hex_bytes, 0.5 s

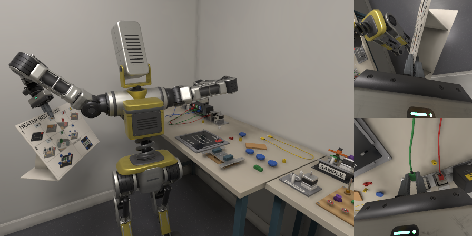R 191 466 1464, 22 97 7, -31 0 95, 15. L -657 352 1070, 46 86 -23, -86 49 10, 3. Base. Camera 573, 0 32 95, 100 0 0

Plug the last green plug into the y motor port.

5F68F7AA47947C45DEFFF800800800800800800FFF800800800
